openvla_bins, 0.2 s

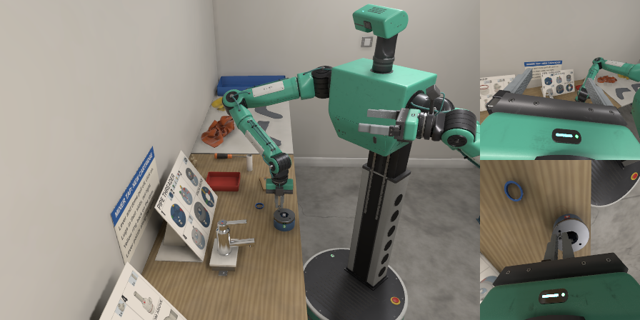R 168 192 1545, 4 86 51, 99 1 -10, 10. L 339 -105 954, -88 -14 45, 47 -41 79, 110. Base. Camera 1899, -4 -86 -51

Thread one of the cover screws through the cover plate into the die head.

128 131 130 128 128 128 0 128 128 128 128 128 128 255 128 128 128
